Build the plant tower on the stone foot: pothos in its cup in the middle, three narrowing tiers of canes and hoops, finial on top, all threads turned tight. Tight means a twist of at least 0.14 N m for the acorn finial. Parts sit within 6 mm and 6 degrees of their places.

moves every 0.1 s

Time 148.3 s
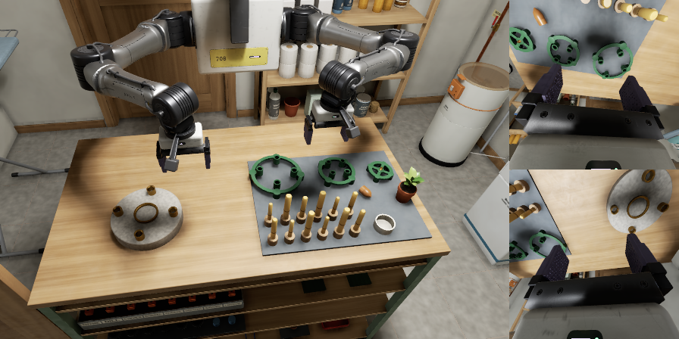C547 R461652397500600500401500484094e399616449 L552653426500600500401500484094e606618486

hold
B500499496
B500495486
B500489471
B500483456
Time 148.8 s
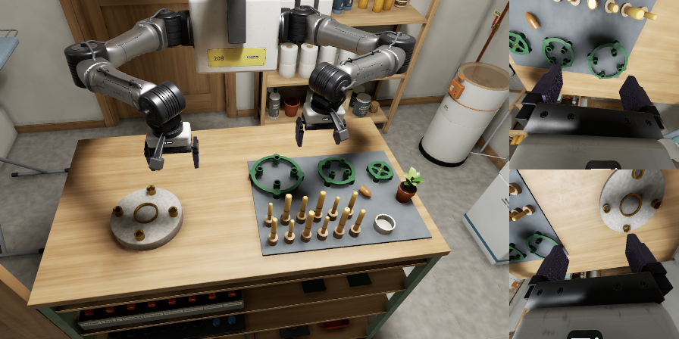C547 R451652398500600500401500490094e393616452 L543653422500600500401500490094e602618482

B501478444
B502475434
B503472427
B505471423
B507471423
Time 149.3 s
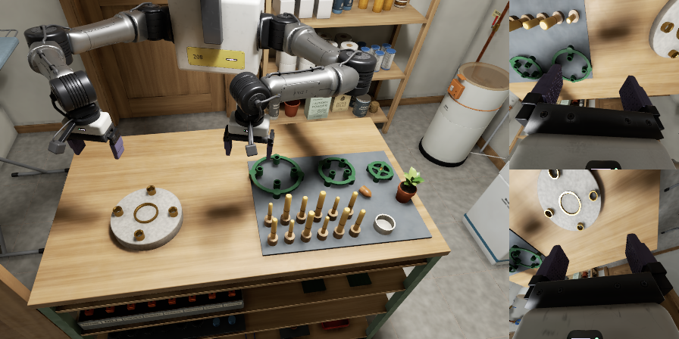C547 R399652408500600500401500514094e358616473 L494653409500600500401500514094e568618453

B508472424
B509474429
B509478437
B508482449
B506487462
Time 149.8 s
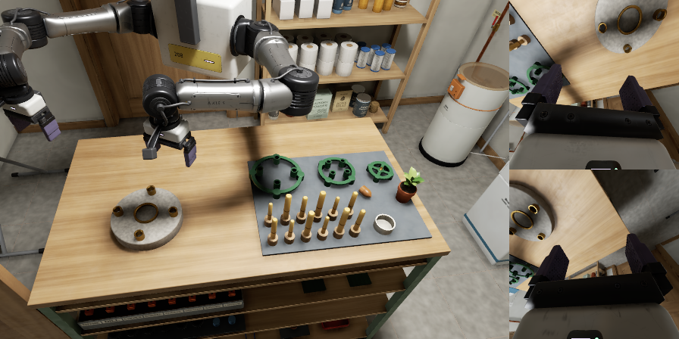C547 R355652425500600500407500536094e329616500 L448653405500600500407500536094e528618431

B504492476
hold
hold
hold
hold
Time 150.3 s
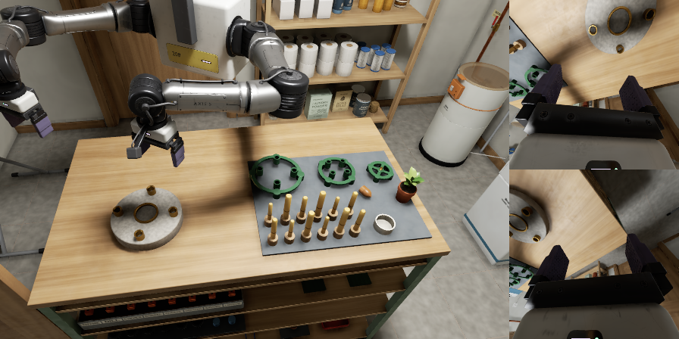C547 R351652428500600500408500539094e325616505 L444653405500600500408500539094e521618428

hold
hold
hold
R498500501 L503500500
R489500503 L514503500500502500500
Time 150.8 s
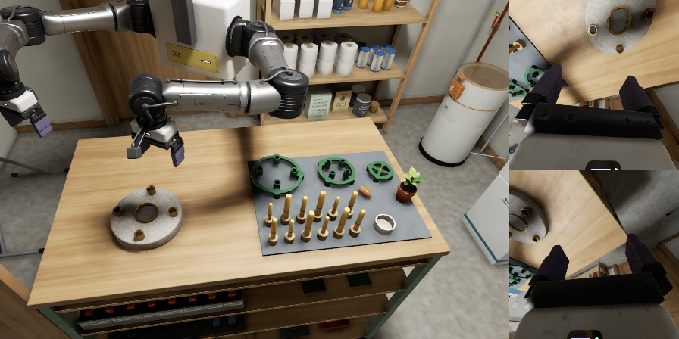C547 R350652428500600500408500539094e325616505 L444653405500600500408500539094e522618428

R479500506 L528506499500505500500
R475500507 L544509498500508500500
R478500506 L553510498500509500482
R487500503 L558511497500510500500
R495501501 L558511497500510500500e549508521
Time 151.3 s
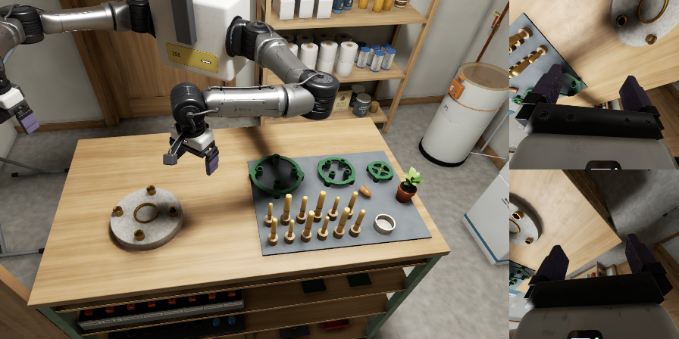C547 R340652431500600500408500539094e321617510 L468658404499600500415500552094e541623433

L558511498500510500500e547505524
R500500500 L558511498500510499500
L558511498501510499500
L557511497501510500500
L558512497500510500500
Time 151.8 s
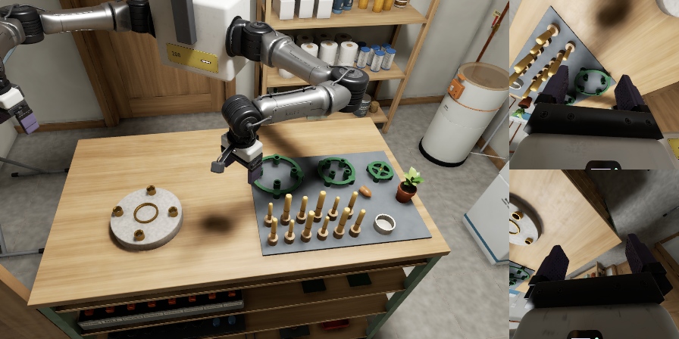C547 R340652431500600500408500539094e321617510 L498664403499600500426499567076e564626447

L558511498500510499500
L558511498500510499500
L557511497500510500500
L557511497500510500500
L558511498500510500500
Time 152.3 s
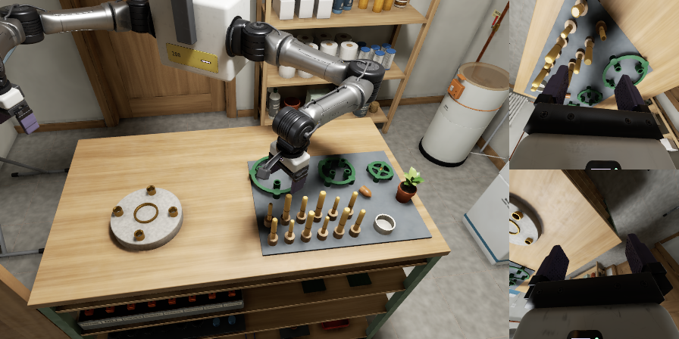C547 R340652431500600500408500539094e321617510 L528670402500600500439500579076e579630462

L558511498500510500500
L557511498500510499500
L557512497499510499500
L558511497499510500500
L558511498500510500500
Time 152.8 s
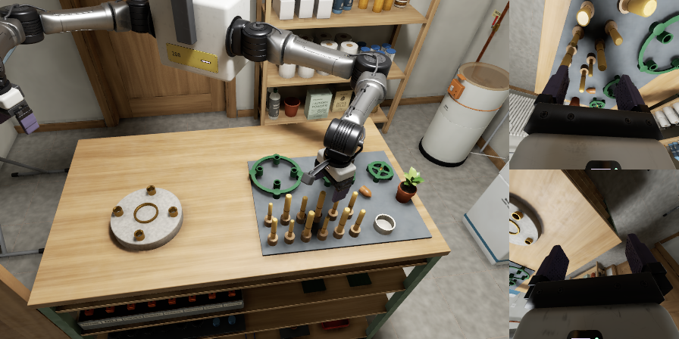C547 R340652431500600500408500539094e321617510 L558675400500600500454500589076e587631475

L558511498500510500500
L557511497500510499500
L557512497500510499500
L555516498500510500500
L553522498499510500500
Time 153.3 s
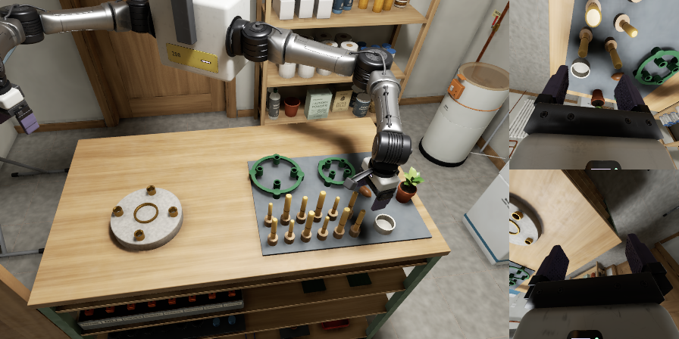C547 R340652431500600500408500539094e321617510 L587682399499600500471499596076e590631480

L548531498499510499500
L540539498500510499500
L529541498500509499500
L519539498500507500500
L510533499
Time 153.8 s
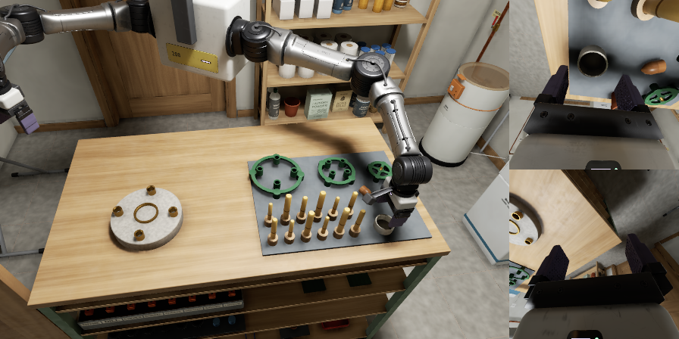C547 R340652431500600500408500539094e321617510 L604701398500600500486499599076e588633476

L504526499
L501514499
hold
hold
L499500500
hold
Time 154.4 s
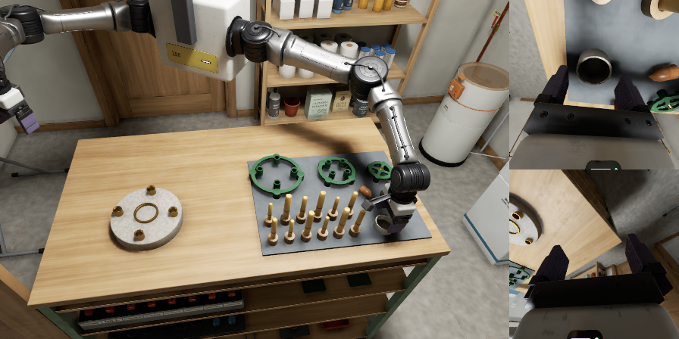C547 R340652431500600500408500539094e321617510 L604706398500600500486500599076e587635474

hold
hold
L499508500
L499517500
L498520500
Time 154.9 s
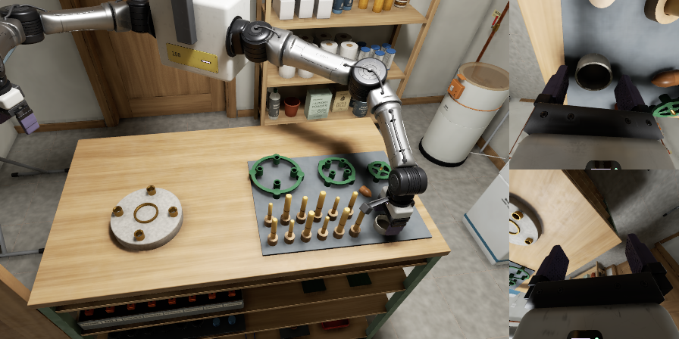C547 R340652431500600500408500539094e321617510 L604711398500600500486500599076e586635473

L499517500
L500510500
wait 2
L500499500500500500460
L500500500500500500460
L500500500499500500460
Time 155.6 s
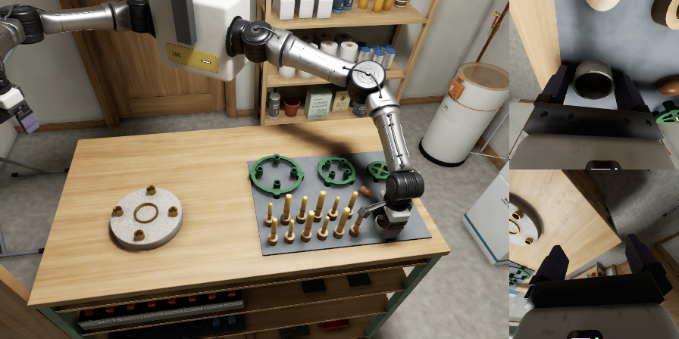C547 R340652431500600500408500539094e321617510 L604714398500600500486500599076e585637471

hold
L500500500500500500500
L500500500500500500460
L499500500500500500460
L500500500500500500490
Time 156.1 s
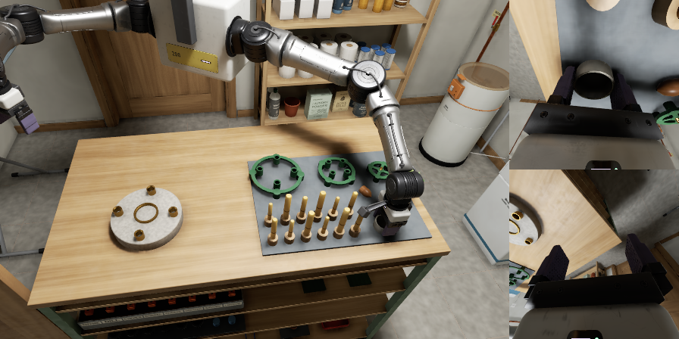C547 R340652431500600500408500539094e321617510 L603714398500600500486500599057e585637472

L500500500500500500490
L500500500500500500490
hold
hold
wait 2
L500486500
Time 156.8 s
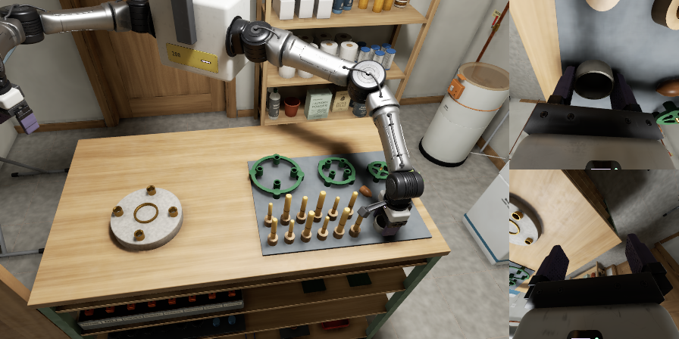C547 R340652431500600500408500539094e321617510 L603714398500600500486500599057e585637472

L499472500
L494459500
L487453500
L480450500
L475450500
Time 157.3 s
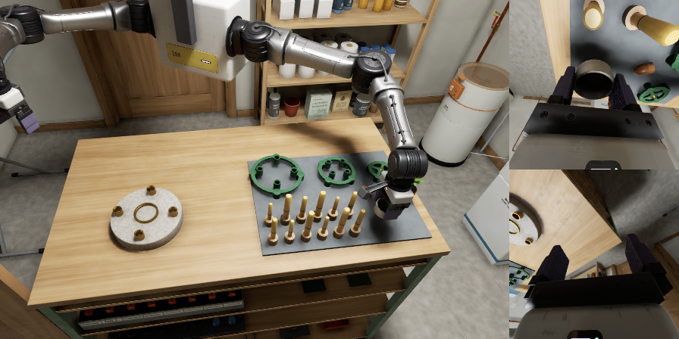C547 R340652431500600500408500539094e321617510 L597692398500600499485501599057e589632478

L468455500
L461462500
L452473500
L447484500
L444493500
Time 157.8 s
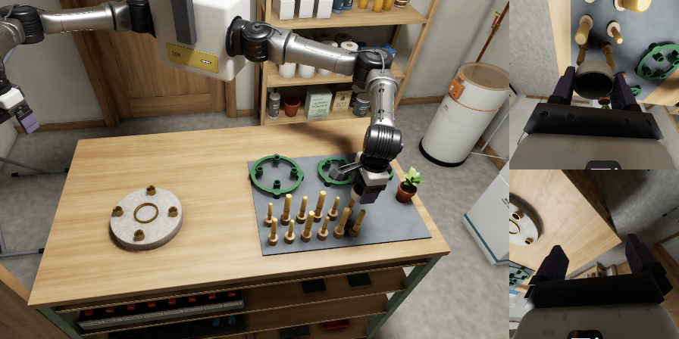C547 R340652431500600500408500539094e321617510 L575676399501600499485501599057e590630480

L443498501
L442500500
L442501500
L443501500
L443500501
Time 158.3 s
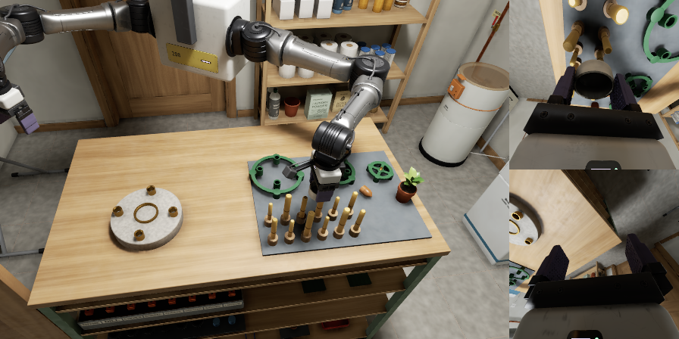C547 R340652431500600500408500539094e321617510 L546676399500600499485501599057e586632472

L444500501e485502474
L443501500e482501472
L443502500e479501471
L443504500
L444506501
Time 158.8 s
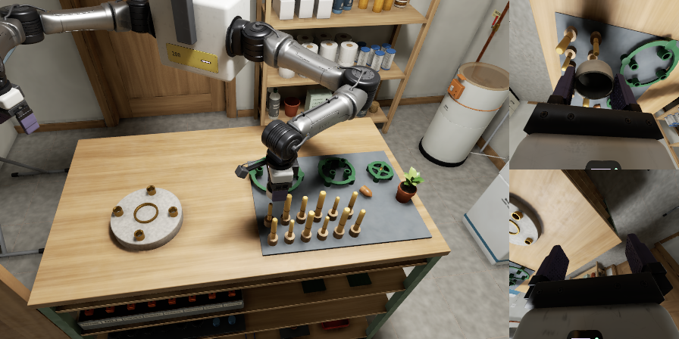C547 R340652431500600500408500539094e321617510 L516677399500600500485501599057e576633458

L444508501
L445510500
L445511500
L444512500
L444512501e461507473
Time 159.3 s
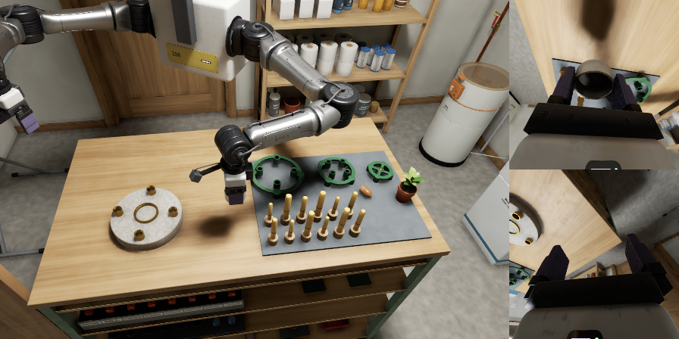C547 R340652431500600500408500539094e321617510 L488683400500600500485500599057e560637443

L445513501e460505475
L445512500500500500500
L445513500
L444512501
L445513501
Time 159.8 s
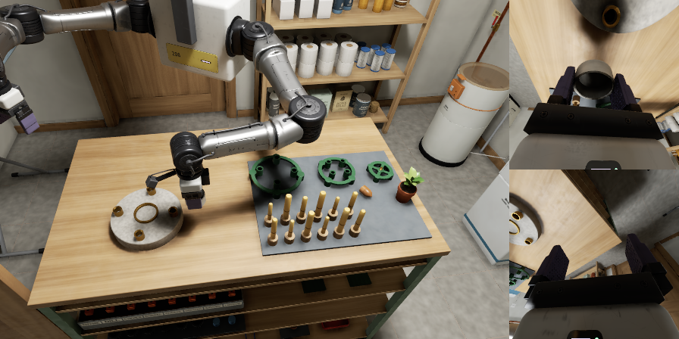C547 R340652431500600500408500539094e321617510 L459690400501600500485500599057e537641432

L445512500
L445513500e450506489
L445513501e450505492
L447514501e449507495
L450516501e451508498
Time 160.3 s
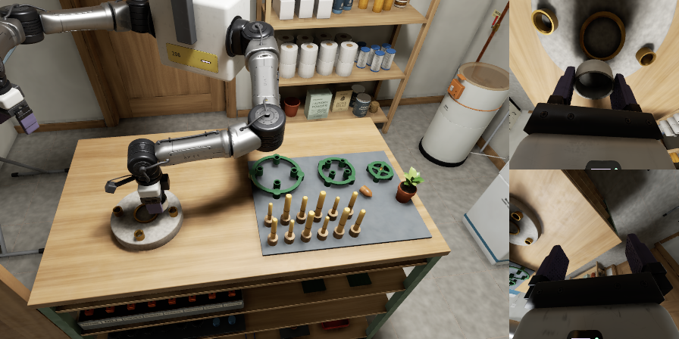C547 R340652431500600500408500539094e321617510 L431697400501600500485500599057e511645427

L463518500
L478517500
L492511500
L498504500
hold
hold
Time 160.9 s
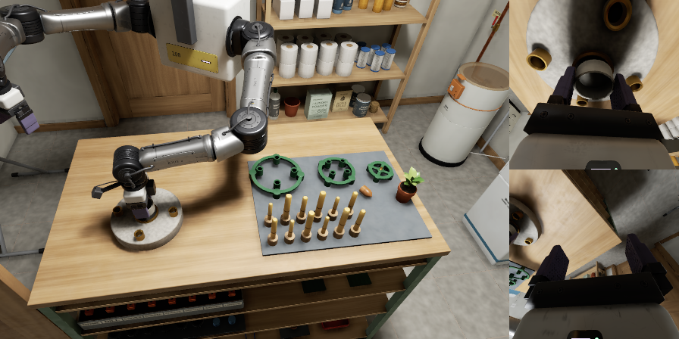C547 R340652431500600500408500539094e321617510 L423702400500600500485500599057e500648427

hold
L501504499
L502508498
L501511498
L500510499
